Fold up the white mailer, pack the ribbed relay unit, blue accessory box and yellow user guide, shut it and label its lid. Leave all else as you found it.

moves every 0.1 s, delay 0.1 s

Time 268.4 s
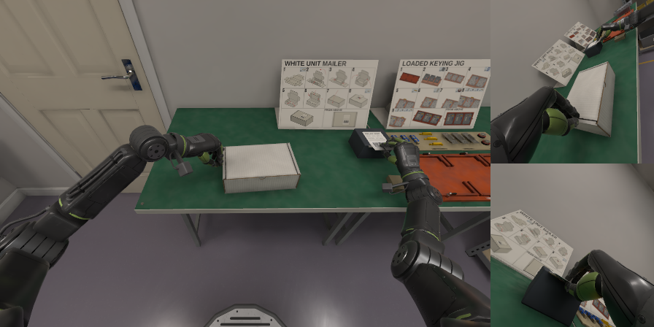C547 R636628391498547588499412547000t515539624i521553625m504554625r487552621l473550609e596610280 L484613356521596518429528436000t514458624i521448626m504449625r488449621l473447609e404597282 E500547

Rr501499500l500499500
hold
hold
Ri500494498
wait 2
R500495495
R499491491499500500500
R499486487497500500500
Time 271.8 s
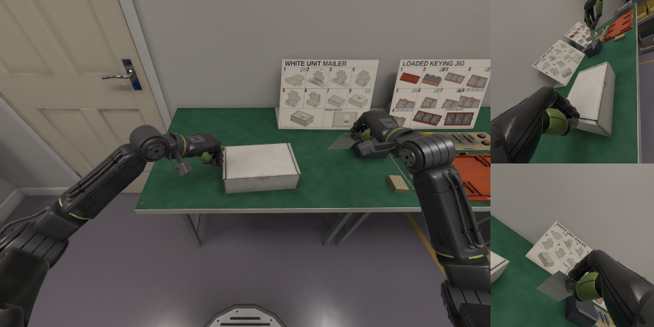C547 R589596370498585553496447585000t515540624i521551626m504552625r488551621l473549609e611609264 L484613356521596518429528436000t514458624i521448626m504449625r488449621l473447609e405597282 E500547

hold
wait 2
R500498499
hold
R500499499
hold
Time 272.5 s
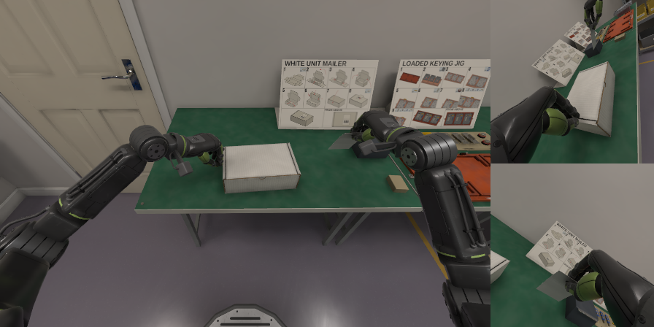C547 R589596370497585553496447585000t515540624i521551626m504552625r488551621l473549609e611609264 L484613356521596518429528436000t514458624i521448626m504449625r488449621l473447609e404597282 E500547

hold
B503497501
B511488504
B522476508
B530467511
B533464512
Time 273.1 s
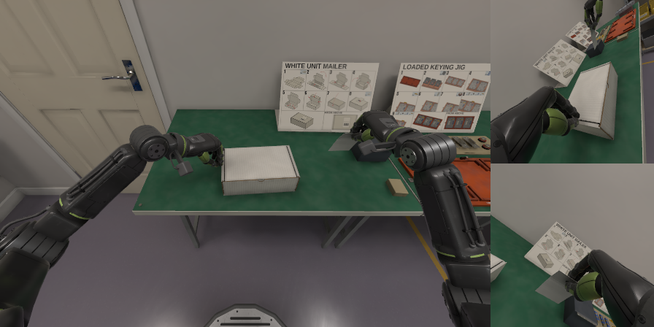C547 R590595371498585553496447584000t515540624i521551626m504552625r488551621l473549609e615609268 L485613357521596519429528436000t514458624i521448626m504449625r488449621l473447609e409597286 E500547

B531468511
B523476508
B511488504
hold
hold
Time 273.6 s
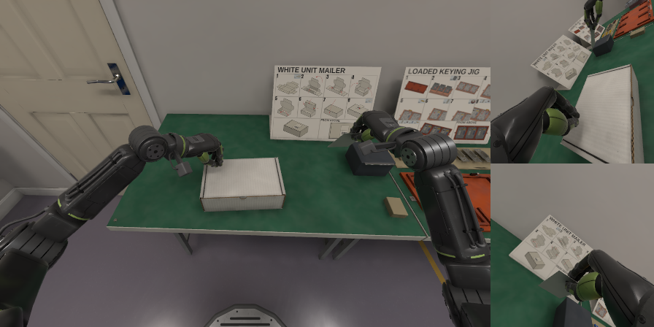C548 R588597369497585552496448585000t515540624i521551626m504552625r488551621l473549609e609609261 L483613354521596518429527435000t514458624i521448626m504449625r488449621l473447609e401596279 E500547

hold
hold
hold
hold
hold
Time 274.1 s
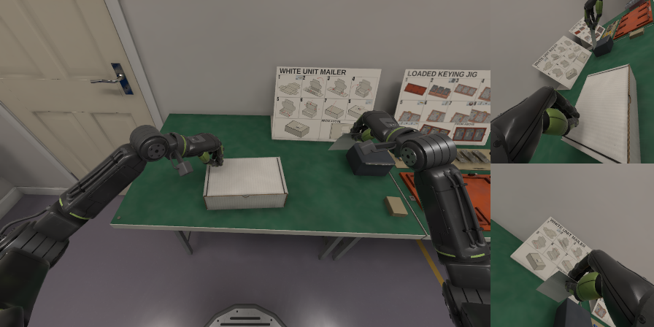C547 R589597370497585552496447585000t515540624i521551626m504552625r488551621l473549609e611609263 L484613356521596518429527435000t514458624i521448626m504449625r488449621l473447609e404597282 E500547

hold
hold
R475499498502500500500
R451500497503500500500
R440500496503500500500
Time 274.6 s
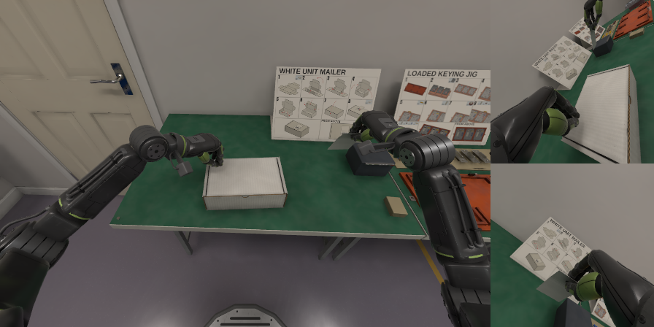C547 R582597370497584554496446584000t515540624i521551626m504552625r488551621l473549609e605613266 L484613356521596518429528436000t514458624i521448626m504449625r488449621l473447609e404597282 E500547

R440499496503500500500
R441500495504500500500
R442500495504500500500
R443500495504500500500
R443499496504500500500
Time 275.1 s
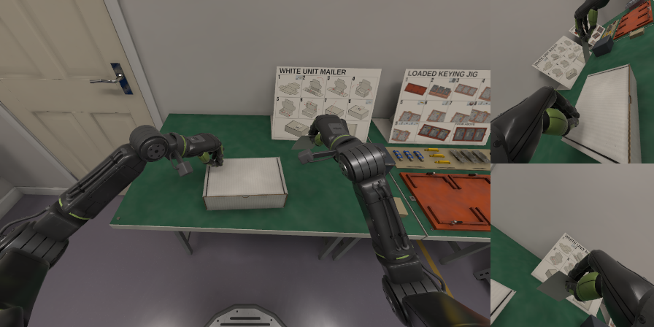C547 R550597368497580559496440580000t515540624i521551626m504552625r488551621l473549609e584621271 L484613356521596518429528436000t514458624i521448626m504449625r488449621l473447609e405597282 E500547

R442500496503500500500e468503511
R443501496503500500500e486494517
R449503494507500501500e496493514
R456508492511500501500e496499505
R462511491514500501500e496502498
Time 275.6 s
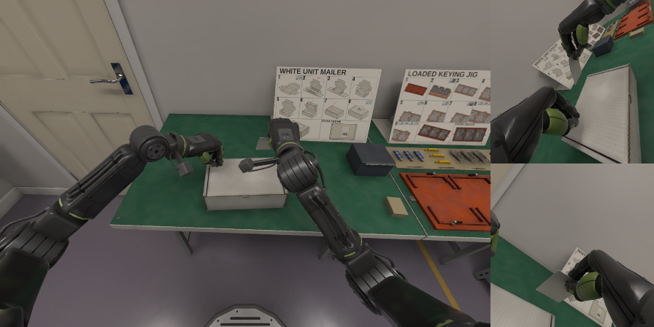C547 R521598366497574567497433574000t515540624i521551626m504552625r488551621l473549609e575621277 L484613356521596518429528435000t514458624i521448626m504449625r488449621l473447609e405597282 E500547

R467512488516499501500e495506490
R481513481518499501500e501512477
R495515475519500501500e508514468
R502515474515500501500e511511470
R503515476509500500500 L503499500499499501500
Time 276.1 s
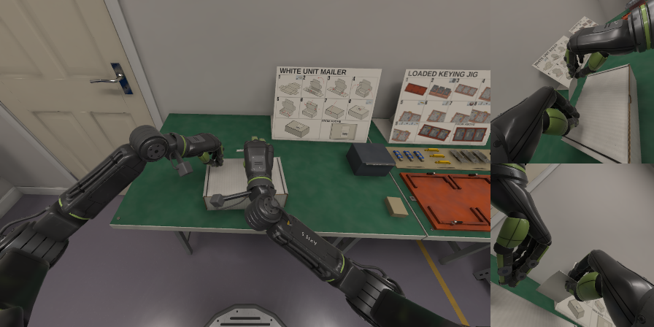C547 R509605357496550587498413550000t515540624i521551626m504552625r488551621l473549609e576626265 L484613356521596518429528436000t514458624i521448626m504449625r488449621l473447609e405597282 E500547

R502514480505500500500 L510499507493493504500
R501514485 L518499514487487507500
R502514488t502506498i500494497m500498499 L523500518483484509500
R503514489 L524500519481482509500
R502513490 L524499519482481510500
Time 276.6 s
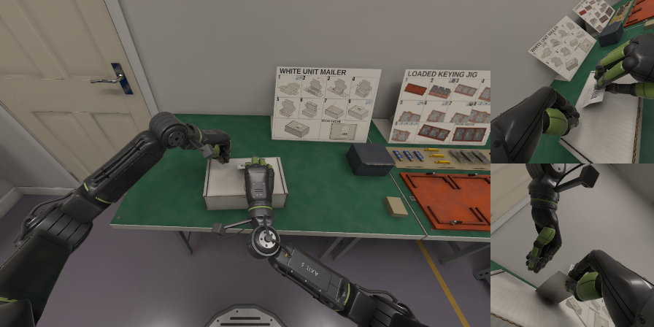C547 R509613348495544590498410544000t516540624i521551625m504552625r488551621l473549609e579629257 L491614362509600500441505419000t514458624i521448626m504449625r488449621l473447609e421592297 E500547

R501512492 L523500518483483510500
R501512493 L525502515486487508500
R501512494 L527505511491490505500
R500512495 L529508507496495503500
R499511495 L529509504
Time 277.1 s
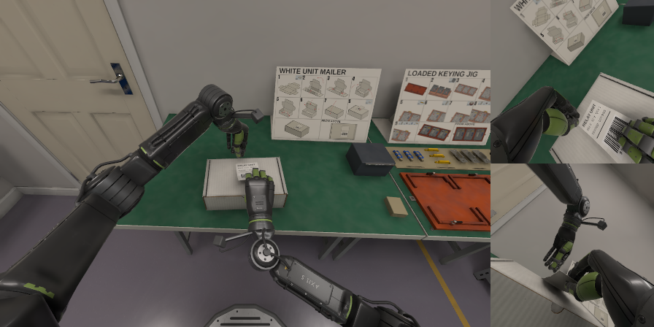C547 R510620344496544590498410544000t516540624i521551625m504552625r488551621l473549609e580629253 L504616369499597475465476410000t514458624i521448626m504449625r488449621l473447609e444583308 E500547

R499506497 L518506502
R500501498 L506501500
hold
hold
hold
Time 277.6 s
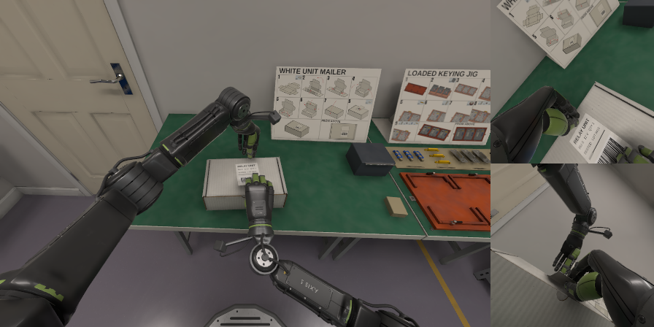C547 R510623344496544590498410544000t516540624i521551625m504552625r488551621l473549609e580629252 L511618370498597475465476410000t514458624i521448626m504449625r488449621l473447609e449583309 E500547

hold
L498502491
L495507478
L495512475
L497515482
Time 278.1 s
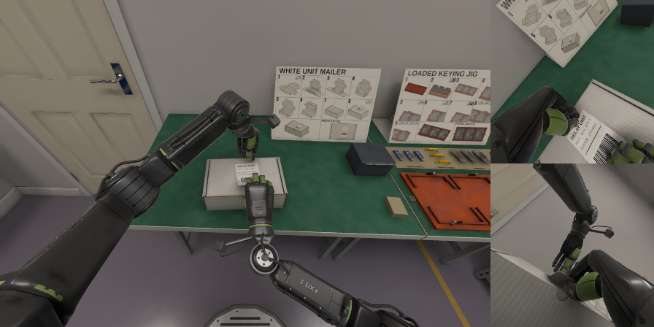C547 R510623343495544590498410544000t516540624i521551625m504552625r488551621l473549609e580629252 L510620365499597475465476410000t514458624i521448626m504449625r488449621l473447609e444588306 E500547

L500513491
L500509496
L499507496
L499505496
L499505499t501496498
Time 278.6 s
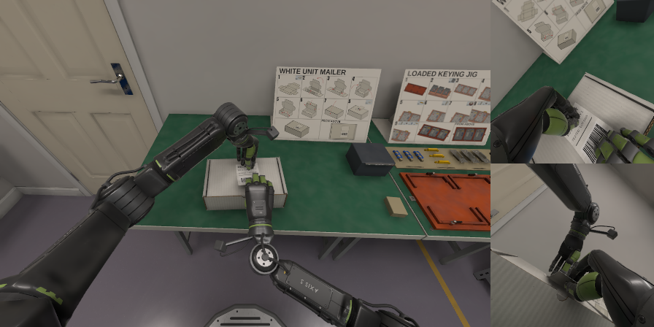C547 R510623344496544590498410544000t516540624i521551625m504552625r488551621l473549609e580629253 L510623363499597476465477409000t514458624i521449626m504449625r488449621l473447609e443590305 E500547

L499504503i500501499
L498504507
L498503510
L499502505t501495499
L499502495i501498501
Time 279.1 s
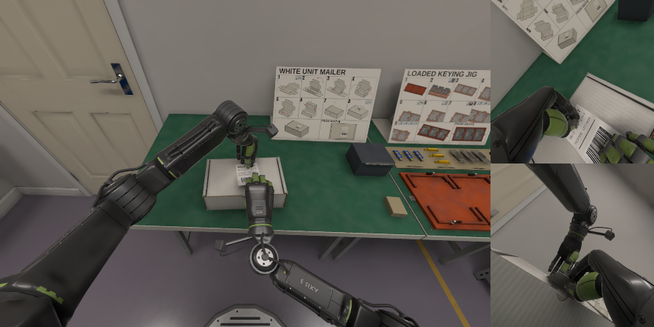C547 R510623344496544590498410544000t516540624i521551625m504552625r488551621l473549609e580629253 L509624366499597475465476410000t514460624i521451624m504450624r488449621l473447609e445588307 E500547

L500503488
L500503484t501496498
L500504483
L500503484
L500503487
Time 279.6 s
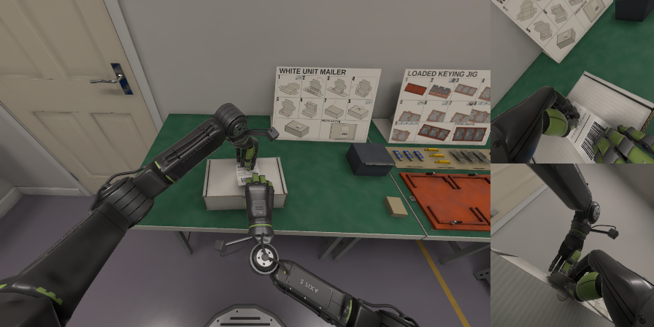C547 R510623344496544590498410544000t516540624i521551625m504552625r488551621l473549609e580629253 L510623360499597476465477409000t514458623i522450625m504449624r488449621l473447609e442591304 E500547

L500503492
hold
hold
hold
R500497500t500503499i500498499m500499499
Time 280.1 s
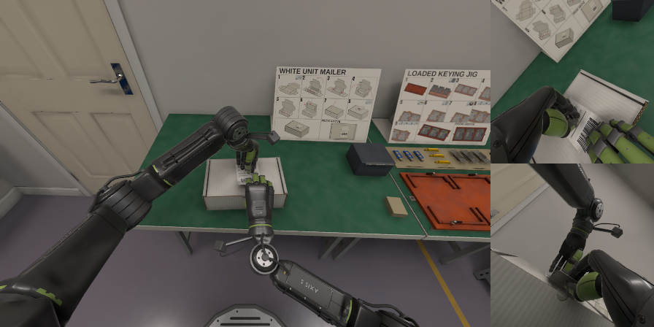C547 R510622344496544590498410544000t516540624i521551625m504552625r488551621l473549609e580629252 L510623358499597476465477409000t514458623i522449625m504449624r488449621l473447609e441592304 E500547

R500496500499500500500t499500500i500499500m500499500
R500495500498500500500t500498500i500502500m500502500r500502500l500502500
R500494499498500500500t500496500i500504500m500504500r500505500l500505500
R500495496t500493500i500510500m500508500r500507500l500511500
R500497493499500500500t500493500i500508500r500508500l499513501
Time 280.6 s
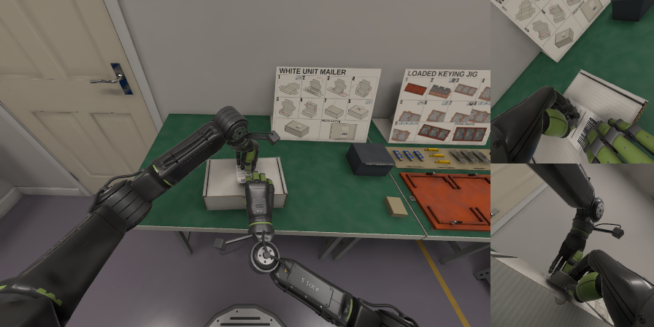C547 R510621344496546589498411546004t515536624i521554625m504555625r488554621l473552609e580630252 L510623358499597476465477409000t514458623i522450625m504449624r488449621l473447609e441592304 E500547

R500498488t500495499r500506500l500508500e503500497
R500498483t499498499l500504500 L500503497
R502498482 L500502495t501496499
R506497482t499500500r499501500 L500502492
R511496482t500501500 L500503487499499501500
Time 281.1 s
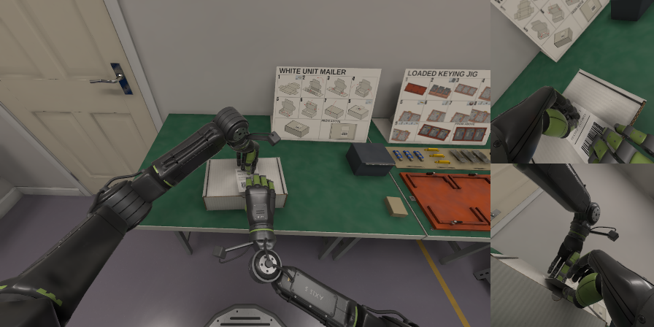C547 R511620337495547588498412547017t515528624i521561625m504561625r488561621l473563610e582630248 L510623356499597475465477409000t514459623i522450625m504449624r488449621l473447609e441592304 E500547

R516496483t500499500i500505500m500505500r500505500l500505500 L501503481498499501500
R524495490497500500500 L501504478
R532493498493500500500 L501504477
R538492504490500499500e533485501 L501504475
R540491508489500499500e536481506 L500505475
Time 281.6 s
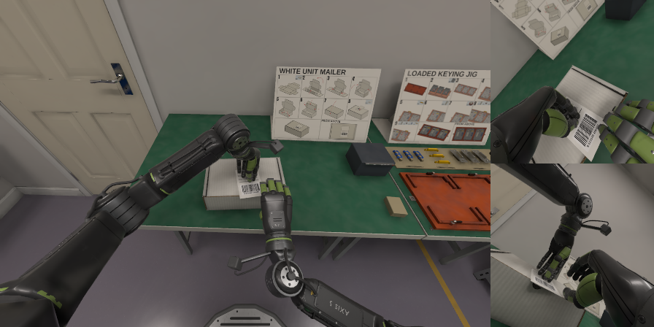C547 R523618333495553585497415553023t515528624i521565625m504565625r488566621l473568610e596625244 L511624347499597475466476409000t514458623i522450625m504449625r488449621l473447609e439596301 E500547

R542491510489500499500e537478508 L500504475
R540492510488500499500t500494501i500506501m500506500r500506500l500506500e536475509 L499501477t501497499
R531492511490500500500e528478511 L493488488500501500500t500502500i501496501m500497501r500496501l499497500
R521493513493501500500i500505500e518483512 L484474501502503499500t500510501i500489501m500490501r500492501l500495500
R516495514495501499500 L468472510506505498500t500515501i500487501m500492500r500488500l500488500
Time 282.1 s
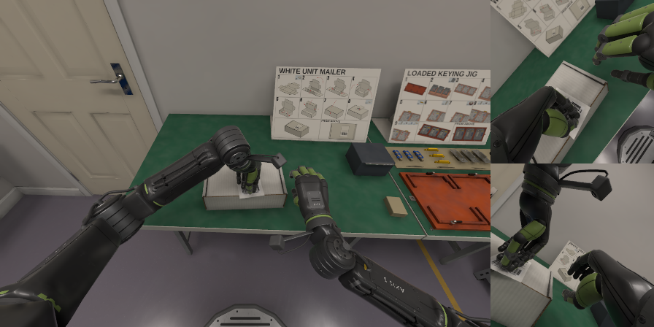C547 R543615339496569572496428569033t515523625i521571626m504571625r488571621l473573610e612613250 L509620339499597476465477409000t514459623i523447626m504447625r488447622l472445609e434596300 E500547

R515495514495500499500 L454481511508507497500t500513501i499486501m500489500r500490500l500491500
R515495513495500500500 L447487510510509497500t501507500i499493500m500493500r500493500l500493500
R516494513495500500500 L447488510510509497500i499498499r500496500l500495500
R516495513494500500500 L448488511510509497500t501500500
R517495513494500499500 L449488511510509497500
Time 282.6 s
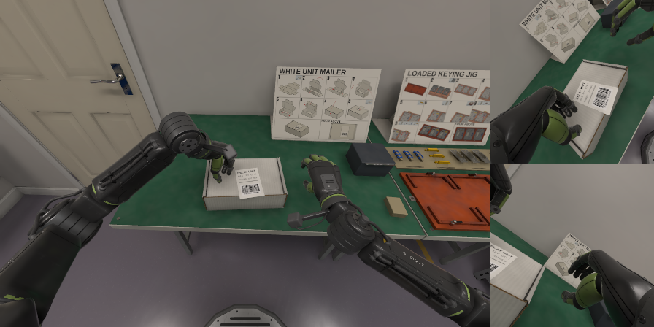C547 R552613346496576565496435576035t515522625i521572625m504572625r488572621l473574610e619605255 L484612345502600492451494413024t515473624i521434626m504434625r488434622l473433609e410594290 E500547

R517495514495500499500 L449488511511509497500
R516495513495500500500 L452488510510508497500t500499500i500501500
R509496507 L470492506506504498500
L490497502502501499500
hold
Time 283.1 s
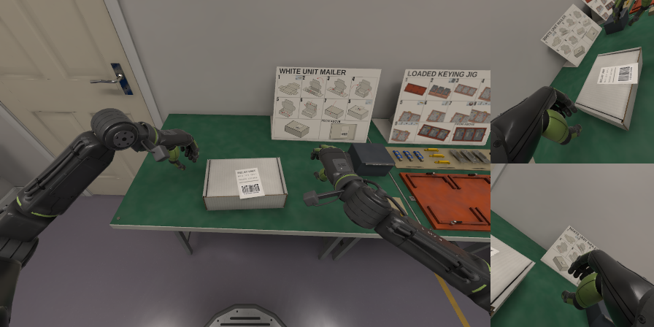C547 R559611352497581559496441581035t515522625i521572625m504572625r488572621l473574610e623600258 L463607351506600507441509420023t515472624i521435626m504434625r488434622l473432609e396590279 E500547

L501499499
hold
hold
R481502482505499500500t500507500i500496500m500495500r500496500l500496500 L508503499497497501500t500496500i500506500m500505500r500505500l500505500
R462505466509497500500e484526485 L516507499494495502500
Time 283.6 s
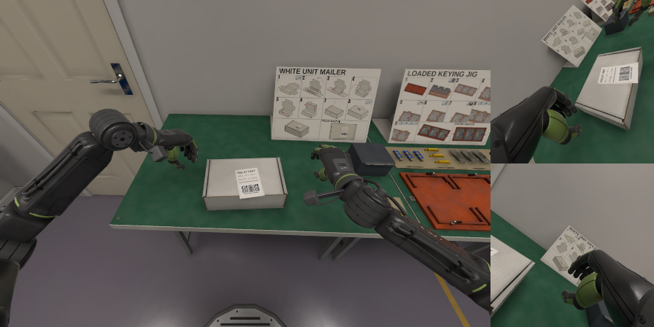C547 R559611352497580560496440580034t514522625i521572625m504571625r488572621l473574610e621602256 L463607351506600507441509419022t515472624i521435626m504434625r488434622l473432609e397591280 E500547

R455507459510496501500i500496500m500495500r500496500l500496500e478531481 L520509498492494502500t500496500i500506500m500505500r500505500l500506500
R455506461511496501500t500504499i500496500m500495500r500496500l500495500e474532478 L519508498492494502500t500496500i500506500m500505500r500505500l500506500
R452510468512496501500i500496500r500496500l500495500e466534479 L519508498493494503500t500496500i500506500m500505500r500505500l500506500
R448513476512496502500i500496500r500496500e460534481 L519509499493493503500t500496500i500507500m500505500r500505500l500506500
R446516481512496502500t501504499i500499499e457531484 L519509499493493502500t500496500i500506499m500505500r500505500l500506500
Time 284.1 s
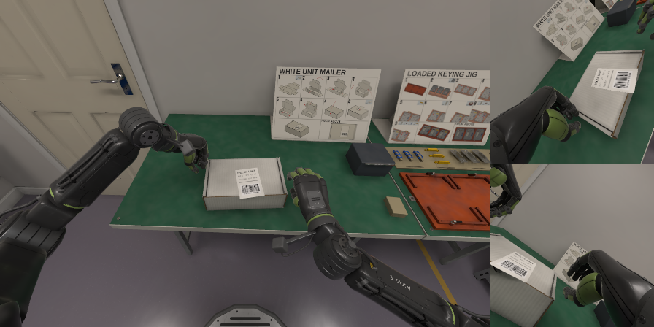C547 R534616333491567574492425566019t515530624i521565625m504563625r488565621l472566610e605620246 L473612350502600493451495413006t515465624i521445626m504443625r488443622l472442609e407593289 E500547

R447516485512496501500t500501500i500498500m500499500r500498500e459524488 L519509499493494502500t500496500m500505500r500505500
R457516491510497501500t500502500e466517494 L519508499493494502500t500496500m500504500r500504500
R468515498509499502500t501505499i499496500m500498499e474511500 L520508499492494503500t500496500
R476514503508500502500t501500500i499500500m500499500 L520509499492494503500t500495500
R481511505506499501500t500498501i500500501 L519508499493494502500t500496498i499502499m500502499
